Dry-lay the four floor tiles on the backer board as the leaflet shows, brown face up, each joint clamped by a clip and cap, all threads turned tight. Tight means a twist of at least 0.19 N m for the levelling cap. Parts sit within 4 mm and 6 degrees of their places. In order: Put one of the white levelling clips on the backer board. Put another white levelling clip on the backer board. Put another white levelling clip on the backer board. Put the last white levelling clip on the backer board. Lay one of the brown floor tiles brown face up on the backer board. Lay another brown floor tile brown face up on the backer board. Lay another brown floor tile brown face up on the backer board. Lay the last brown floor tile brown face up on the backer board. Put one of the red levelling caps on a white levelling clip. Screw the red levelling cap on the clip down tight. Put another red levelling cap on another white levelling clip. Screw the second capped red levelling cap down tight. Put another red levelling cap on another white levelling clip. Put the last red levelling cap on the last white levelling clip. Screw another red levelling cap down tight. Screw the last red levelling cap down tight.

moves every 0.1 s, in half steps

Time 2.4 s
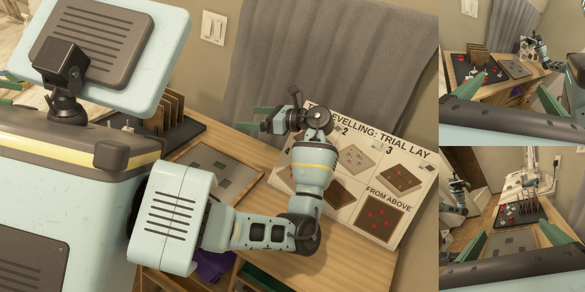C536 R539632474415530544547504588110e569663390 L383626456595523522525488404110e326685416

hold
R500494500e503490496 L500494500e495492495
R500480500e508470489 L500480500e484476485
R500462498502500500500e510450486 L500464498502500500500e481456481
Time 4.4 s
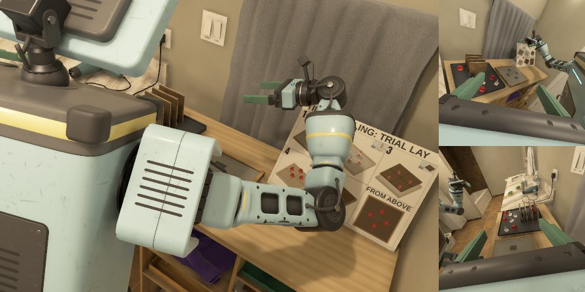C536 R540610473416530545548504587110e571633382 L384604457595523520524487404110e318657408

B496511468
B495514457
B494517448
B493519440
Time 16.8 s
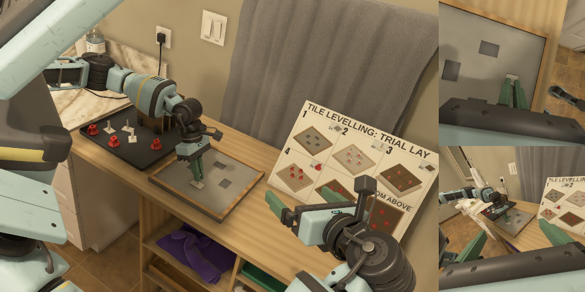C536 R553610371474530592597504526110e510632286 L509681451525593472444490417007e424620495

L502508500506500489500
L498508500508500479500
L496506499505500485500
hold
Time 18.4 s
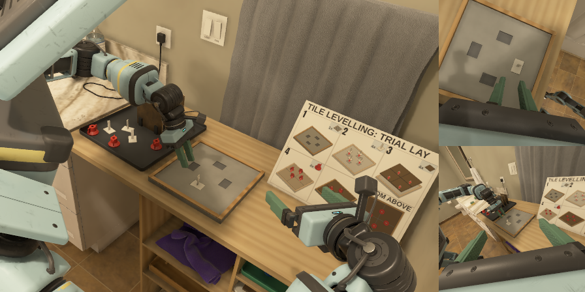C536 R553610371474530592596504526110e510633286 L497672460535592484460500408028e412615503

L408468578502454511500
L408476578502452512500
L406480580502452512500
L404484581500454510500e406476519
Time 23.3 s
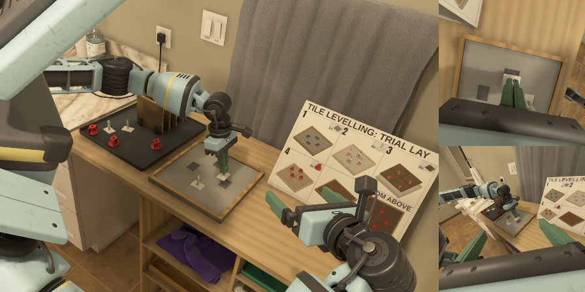C536 R553610371474530592597504526110e510632285 L528676456522596485443500418001e441615480

hold
hold
hold
L509518495498502512500
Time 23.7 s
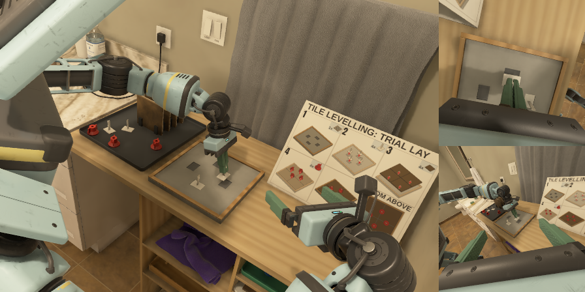C536 R553610371474530592597504526110e510632285 L528676457521597485443500418001e441615481

L516534488498502522500
L514532486499502516500
L505518495
L500510502500500500500
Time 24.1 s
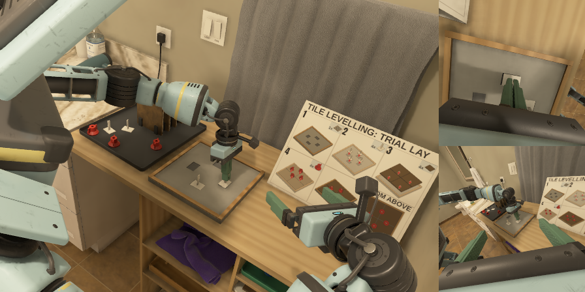C536 R554610371474530592596504526110e510632285 L531682455511598484442493419001e448617470

L499508504
L504504501
L506504501
L504508501502500490500
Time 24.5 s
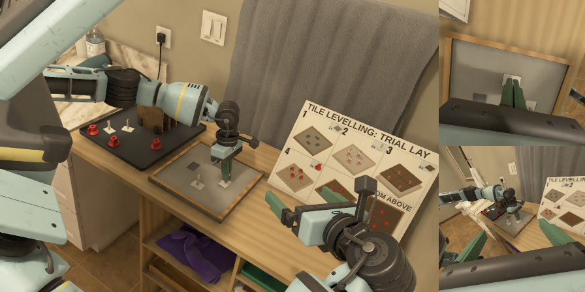C536 R553610371474530592597504526110e510632285 L531682455512598484442494419001e448617469

L498510502502500478500
L496508499499500482500
hold
L500504500
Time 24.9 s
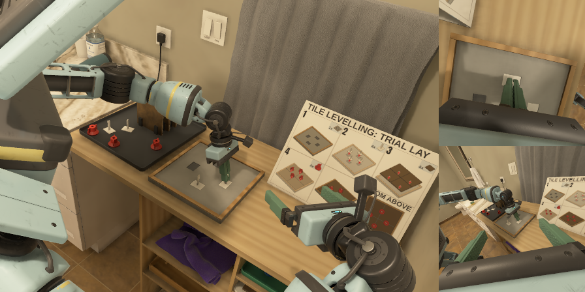C536 R553610371474530592597504526110e510632285 L531683455522596484442500419001e443619476

hold
L500504500500500500521
hold
hold
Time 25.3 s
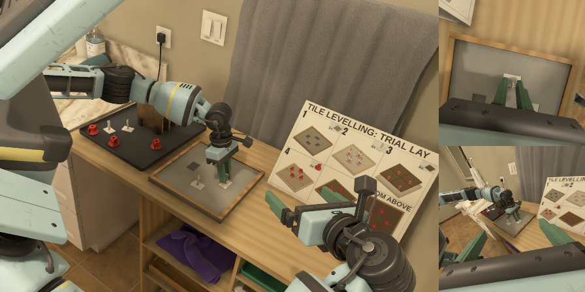C536 R553610371474530592597504526110e510633285 L531684455522596484442499419022e443619476

hold
L500496500
L498476502500496498500
L493450507500488498506
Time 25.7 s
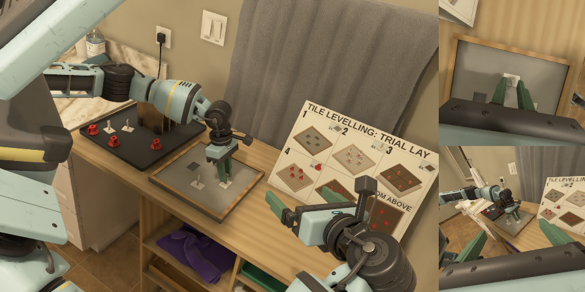C536 R553610371474530592597504526110e510633285 L530682455523596484443500418022e443618477

L475422518500476498500
L452408533498462498500
L429414549496450497500
L411432560496442497500
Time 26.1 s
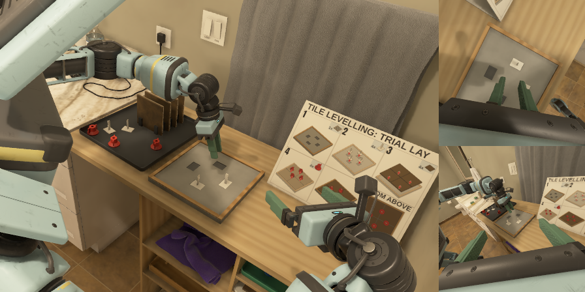C536 R553610371474530592597504526110e510632285 L521664462528595490467500406028e432609491

L402454567498438498500
L395468572499436496500e400472565
L393482572501434496500
L393490574501430496500
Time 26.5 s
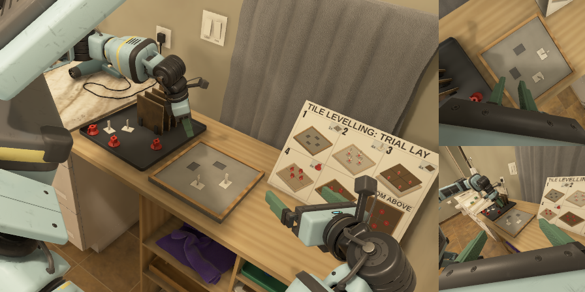C536 R553610371474530592597504526110e510633285 L496656479533594507521500402028e410603505

L390500577501428496500
L388506577501428496500
L386512577502430498500
L390518575504434499500e411500512
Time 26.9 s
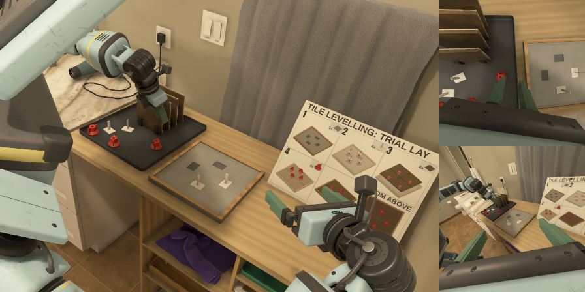C536 R553610371474530592597504526110e510633285 L472657495528593525567500426028e388604511

L388524575504434499500e408500507
L391528573504438499500e411508502
L393538574504444499500e414510496
L399544571504450499500
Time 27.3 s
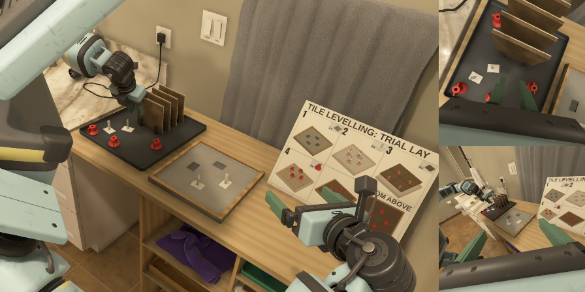C536 R553610371474530592597504526110e510633285 L451663509517592537591500458028e368605512

L424544554502462500500
L454540535502476502500
L479526519502488502500
hold
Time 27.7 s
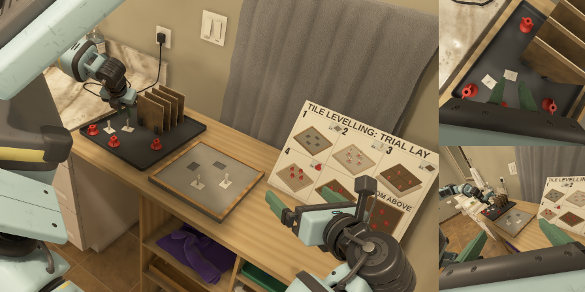C536 R553610371474530592597504526110e510633285 L439671518508591540598501478028e360606510

hold
L500500500
L500502500500502500496
L501520504500506498500
L500540510502510498500
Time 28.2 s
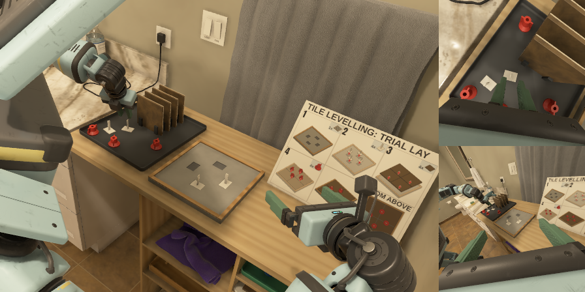C536 R553610371474530592597504526110e510632285 L439674518510591540597500475024e360607510

L502554514502510500500
L503554517500508500500
L504544515
L502530511
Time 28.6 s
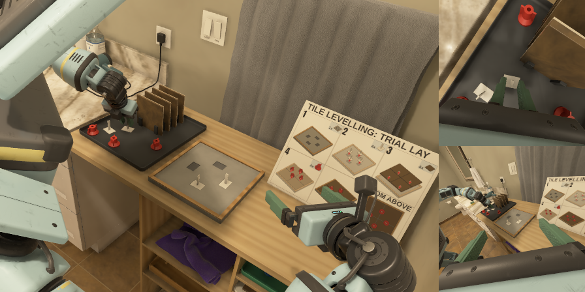C536 R553610371474530592597504526110e510632285 L440683521512591540596501471024e360610510

L501516506
hold
hold
L500500500500500500476
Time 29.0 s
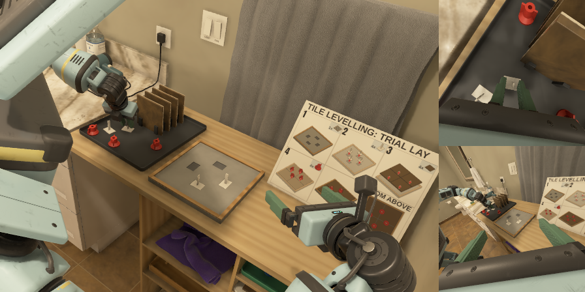C536 R553610371474530592597504526110e510632285 L440685522512591540596500471022e361610510

hold
hold
hold
hold
hold
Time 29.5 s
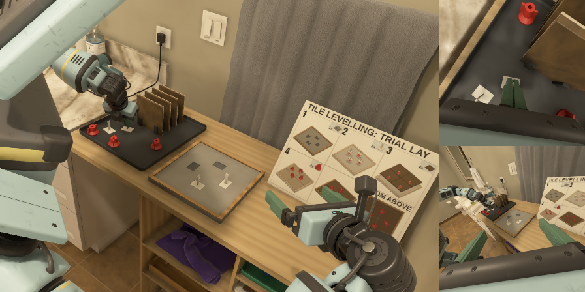C536 R553610371474530592597504526110e510632285 L440686522512591540596500471002e361610510

L509480495500502500500
L520460489
L551454472500504500500e543490507
L582456455500508500500e575490510
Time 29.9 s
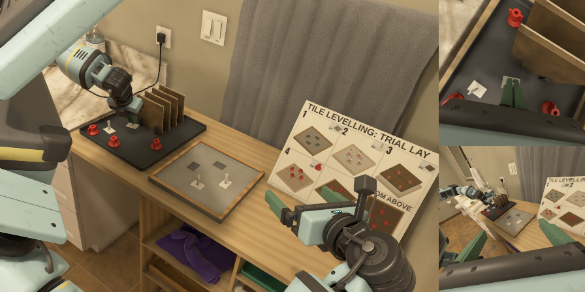C536 R553610371474530592597504526110e510632286 L448678518513591540595500468001e365609511

L600464444500510500500
L605474440500510500500
L605478442500510500500
L605482442500512500500
